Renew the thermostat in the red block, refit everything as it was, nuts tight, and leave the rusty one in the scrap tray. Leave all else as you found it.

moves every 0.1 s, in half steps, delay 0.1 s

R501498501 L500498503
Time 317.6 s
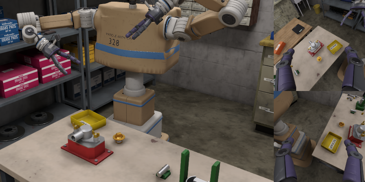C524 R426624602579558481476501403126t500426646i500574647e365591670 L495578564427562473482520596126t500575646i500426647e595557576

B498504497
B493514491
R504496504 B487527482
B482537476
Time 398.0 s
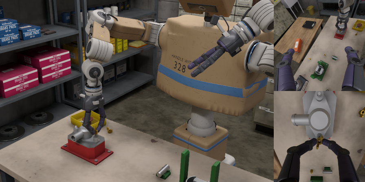C524 R462655513500600499563501578009t500487646i500513646e464568566 L539578466422562495510520597126t500575646i500426647e638557450

R501508504500518500500
R501504504500530500500
R501500504500532500500
R501500504500528500500
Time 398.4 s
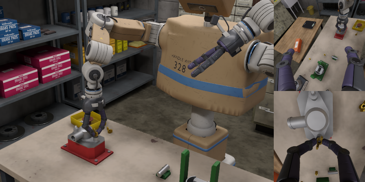C524 R462657513500600499573500568009t500487646i500513646e464570565 L540578466422562495510520597126t500575646i500426647e638557450

R501500504500516500500
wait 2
Rt500512495i500483493
Rt500504498i500494498
Rt500499500i500501500
Rt500497500i500503500
Rt500495500i500505500
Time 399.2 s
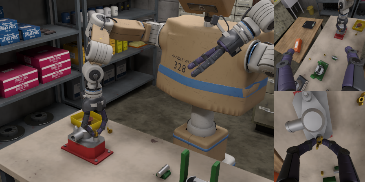C524 R462657513500600499580500560012t500485646i500513646e464571565 L540578466422562495510520597126t500575646i500426647e638557450

Rt500490500i500511500
R500498503i500509500
Rt500495500i500506500
Rt500499500
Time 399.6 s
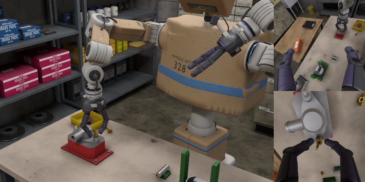C524 R462657513500600499580500560029t500476646i500522646e464571565 L539578466422562495510520597126t500575646i500426647e638557450

hold
hold
R503486520e497480511
R506476537e492464525
R514478545
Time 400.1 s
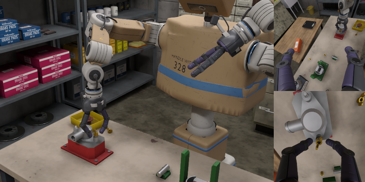C524 R462657514500600499580500560033t500475646i500524646e464570566 L539578466422562495510520597126t500575646i500426647e638557450

R524490541
R535498524501502499500
R542498503
R537498480t500502500
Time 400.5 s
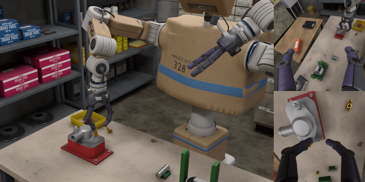C524 R466654521500600499580501560034t500474646i500524646e460566572 L539578467422562495510520597126t500575646i500426647e639557450

R524498465
R499498459500498500500t500502500
R477498466
R462498484
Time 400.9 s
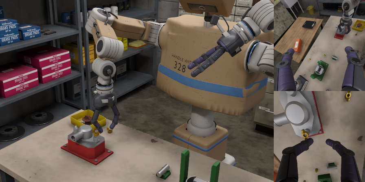C524 R471654515500600500580500560031t500477646i500524646e465566566 L540578466422562495510520597126t500575646i500426647e638557450

R456498507t500498500
R465500530
R479500544t500497500
R506498545
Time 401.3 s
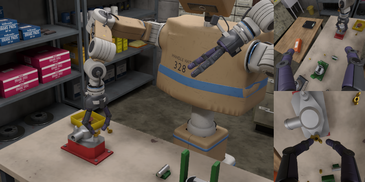C524 R463654514500600500580500560031t500477646i500524646e465567566 L539578466422562495510520597126t500575646i500426647e638556450

R527496538t500499500
R542498520
R545498497t500502500
R535498476
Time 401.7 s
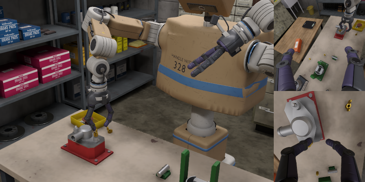C524 R467654521500600500580500560035t500473646i500524646e461566572 L539578467422562495510520597126t500575646i500426647e639557450

R518498462t500503500
R494498460
R473498470
R459498490
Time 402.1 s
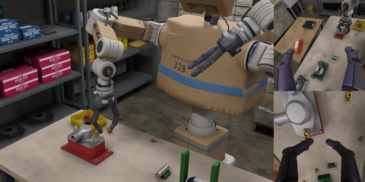C524 R471655515500600500580500560031t500477646i500524646e465567565 L540578466422562495510520597126t500575646i500426647e638557450

R455500511t500498500
R467500533
R486498545t500497500
R511496545
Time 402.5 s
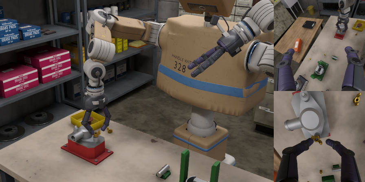C524 R463655515500600500580500560031t500476646i500524646e464568567 L539578466422562495510520597126t500575646i500426647e638556450

R531498537e489490523
R542498514t500501500
R544498493
R531498472t500502500
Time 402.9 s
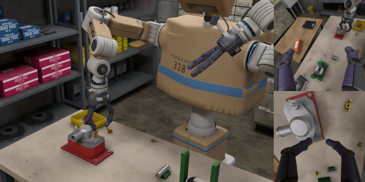C524 R467655521500600500580500560035t500473646i500524646e461566572 L539578467422562495510520597126t500575646i500426647e639557450

R514498460t500503500
R489498460
R469498472
R459498496
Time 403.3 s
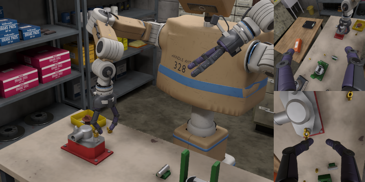C524 R471655514500600500580500560030t500477646i500524646e466567565 L540578466422562495510520597126t500575646i500426647e638557450

R459500518t500498500
R472498537499502501500t500497500
R490498547
R516498544
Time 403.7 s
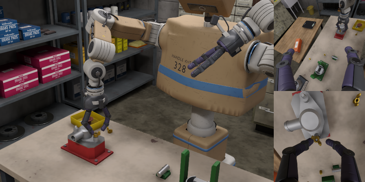C524 R463655515500600500580500560032t500476646i500524646e464567567 L539578466422562495510520597126t500575646i500426647e638557450

R533498533
R542498508t500501500
R541498487
R528498469t500502500
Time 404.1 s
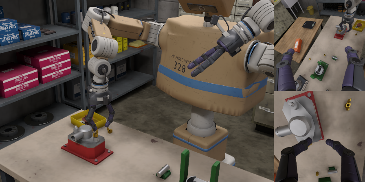C524 R468655521499600499580501560034t500473646i500524646e461566572 L539578467422562495510520597126t500575646i500426647e639557450

R510498459t500503500
R484498462
R467498476
R456500499
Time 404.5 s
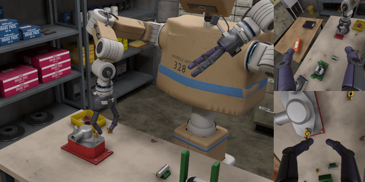C524 R470655514500600500580500560030t500478646i500524646e466567565 L540578466422562495510520597126t500575646i500426647e638557450

R459500521t500497500
R475498540
R497496548
R521498541t500499500
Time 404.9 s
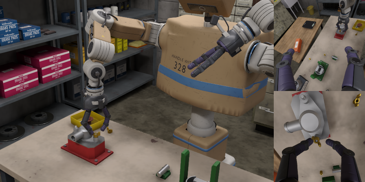C524 R463655516500600500580500560032t500475646i500524646e463568568 L539578466422562495510520597126t500575646i500426647e638557450

R537498528
R544498504
R540498483t500502500
R524498465t500503500
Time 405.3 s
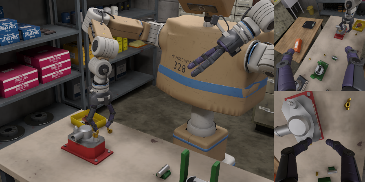C524 R468655521499600500580501560035t500473646i500524646e461567572 L539578467422562495510520597126t500575646i500426647e639557450

R504498459
R480498466t500501500
R463498480
R460500500
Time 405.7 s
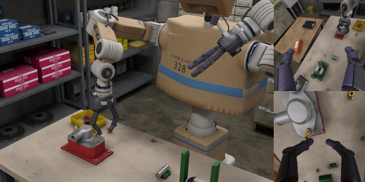C524 R470655514500600500580500560030t500477646i500524646e466568565 L540578466422562495510520597126t500575646i500426647e638557450

R467498516t500498501
R482498521t500497501
R490498518e496494507
R497498511t500498500
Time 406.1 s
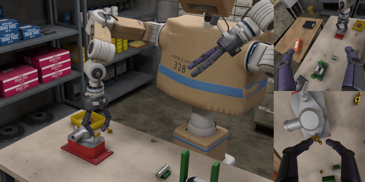C524 R464656514500600500580500560031t500476646i500524646e464568566 L539578466422562495510520597126t500575646i500426647e638557450

hold
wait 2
Rt500501499
hold
R500498506
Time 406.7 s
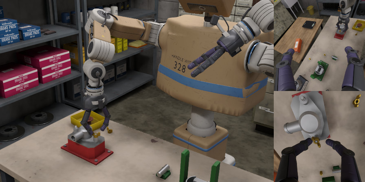C524 R463656515500600500580500560033t500474646i500524646e464567567 L539578466422562495510520597126t500575646i500426647e638557450

Rt500502500
hold
hold
R501498507
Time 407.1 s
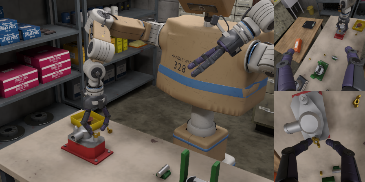C524 R463656515500600500580500560033t500475646i500524646e464567567 L539578466422562495510520597126t500575646i500426647e638557450

R503500511
R503500514
R504498516t500502499
R503498517t500504499
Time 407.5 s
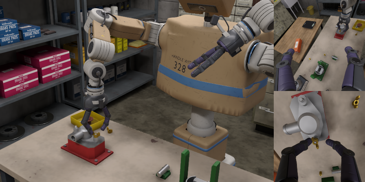C524 R463656516500600499580501560034t500473647i500524646e463567568 L540578466422562495510520597126t500575646i500426647e638557450

R503500520
R504500521t500506499
R507500521t500508498
R507500521
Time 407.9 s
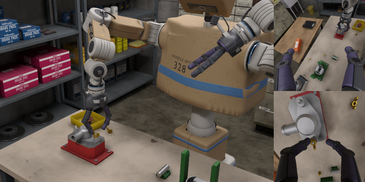C524 R464656518500600499580501560038t500470647i500524646e462567570 L540578466422562495510520597126t500575646i500426647e638556450

R510500521t500512498
R511500520t500514497
R514500520t500516497
R516502518t500519496
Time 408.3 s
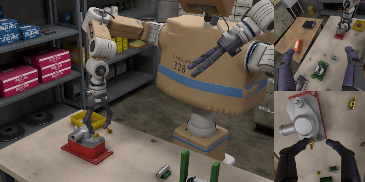C524 R465656519499600498580502560041t500466647i500524646e461567572 L539578466422562495510520597126t500575646i500426647e638556450

R518502516t500521495
R501496504500500500500t500524494
Rt500526493
Rt500526493
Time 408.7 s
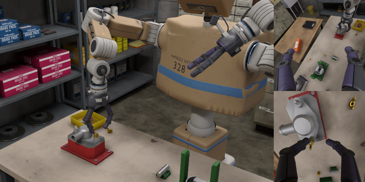C524 R465655519498600498580503560039t500469647i500524646e461566572 L539578466422562495510520597126t500575646i500426647e639556450

Rt500525492
Rt500525492
Rt500525491
Rt500526491
R507488507t500526491
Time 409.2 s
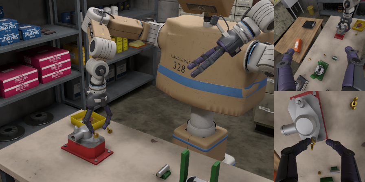C524 R464656519498600498580503560036t500471647i500524646e461566571 L539578466422562495510520597126t500575646i500426647e639557450

R500476503t500527490
R499460504
R501450507500498500500t500517493e514462503
R503462520500494500500t500490504e507462516
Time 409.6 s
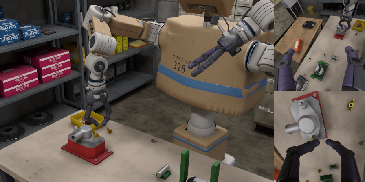C524 R464650519499600498580502560012t500496638i500524646e462564572 L540578467422562495510520597126t500575646i500426647e639557450

R509486542500486500500t500481507
R514514571500480500500t500482506
R520538593500472500500t500490503
R524556603500470500500
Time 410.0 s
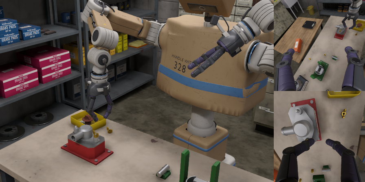C524 R466650529498600498572503569030t500478645i500524646e459559579 L539578466422562495510520597126t500575646i500426647e638557450

R527568606501468499500
R524572595503472500500
R520570579500476500500
R514560557500482500500
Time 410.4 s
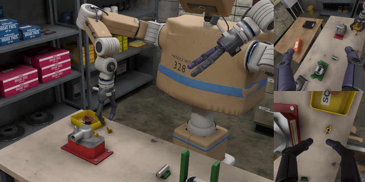C524 R470664549498600498556502583032t500476646i500524646e451566592 L539578467422562495510520597126t500575646i500426647e639557450

R510548535
R504528516500496500500
R503510506
hold
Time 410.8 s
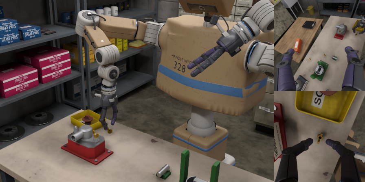C524 R471673556499600498550503586032t500476646i500524646e448574595 L539578466422562495510520597126t500575646i500426647e638557450

hold
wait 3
R500498500
hold
hold
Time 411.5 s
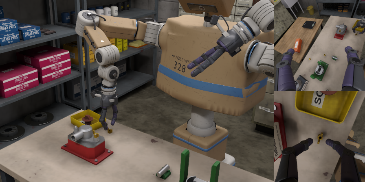C524 R471673555499600498550503586032t500476646i500524646e448574595 L539578467422562495510520597126t500575646i500426647e638557450

R501498501t500501500
R503508503504500499500t500505500i500496500
R503518503506500497500
R500526503t500505500i500496500
R500526503t500505500i500496500
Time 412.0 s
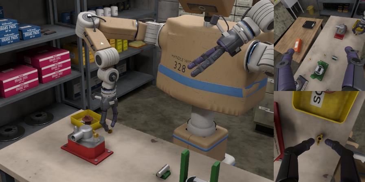C524 R471676555500600500550500586024t500480646i500521646e448575594 L539578466422562495510520597126t500575646i500426647e638557450

R500516503t500505500i500496500
Rt500505500i500496500
R501498501t500505500i500496500
Rt500505500i500496500
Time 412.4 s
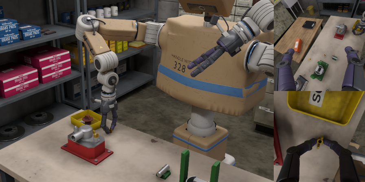C524 R471679556500600500550500586014t500486646i500517646e448578593 L539578467422562495510520597126t500575646i500426647e638557450

Rt500501500i500499500
Rt500506497i500490496
Rt500511494i500481492
Rt500515492i500476489
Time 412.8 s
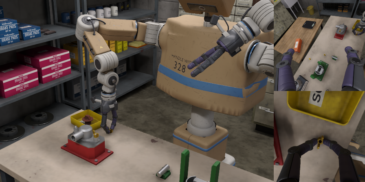C524 R471679556500600500550500586011t500488646i500516646e448578593 L539578466422562495510520597126t500575646i500426647e638557450

Rt500514493i500478490
Rt500514493i500477489
R501496501
R500482500
R497464497
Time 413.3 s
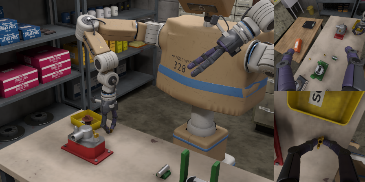C524 R471679556500600500550500586009t500489645i500515646e448578593 L539578466422562495510520597126t500575646i500426647e638557450

R480444486500504500500
R460430469500506500500
R439424451501508499500
R424424435501510499500
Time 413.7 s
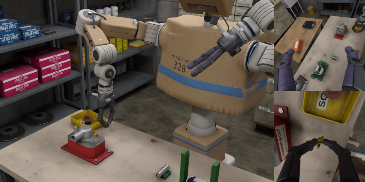C524 R467669552500600500552500585009t500489645i500515646e449571594 L539578467422562495510520597126t500575646i500426647e638557450

R414428428501512499500
R412436426500512500500
R422454434500510500500e531482432
R435474446500508500500
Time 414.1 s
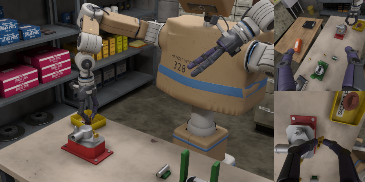C524 R451654537502600501559498581009t500489645i500515646e453565587 L539578466422562495510520597126t500575646i500426647e638557450

R455494463499506501500
R475510480
R489512494
hold
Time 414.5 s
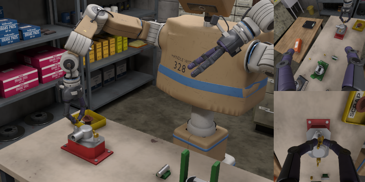C524 R441653528503600501562497579009t500489645i500515646e458565577 L539578466422562495510520597126t500575646i500426647e638557450

hold
hold
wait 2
R501498504
hold
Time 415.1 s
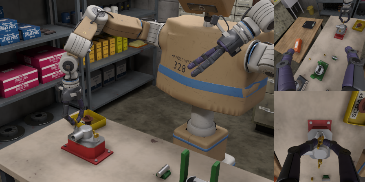C524 R441654528502600501562498578009t500489645i500515646e458566576 L539578466422562495510520597126t500575646i500426647e639557450

R501498504500502500500
hold
hold
R503506503
R503512503
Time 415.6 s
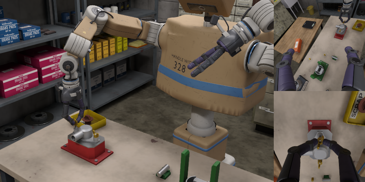C524 R441654528502600501563498578009t500489645i500515646e458566576 L539578466422562495510520597126t500575646i500426647e638557450

R501514504500502500500
R501510504500508500500
R500506503499520501500
R500502503499530501500
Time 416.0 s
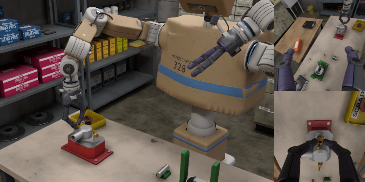C524 R441657528502600501564498576009t500489645i500515646e457568576 L539578466422562495510520597126t500575646i500426647e638557450

R501500504500530500500
R501500504500526500500
R501500504500516500500
hold
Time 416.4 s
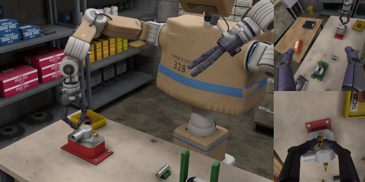C524 R441657528502600500578498562009t500489645i500515646e457569577 L539578466422562495510520597126t500575646i500426647e638557450

hold
Rt500511496i500483493
Rt500504499i500494498
R500498503t500499500i500501500
Rt500497499i500503500
Rt500495500i500505500
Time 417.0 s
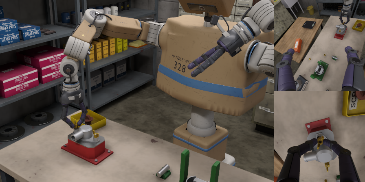C524 R441657528502600500580498560013t500487646i500516646e456569577 L539578466422562495510520597126t500575646i500426647e638557450

Rt500488500i500509500
Rt500490501
Ri500504501
hold
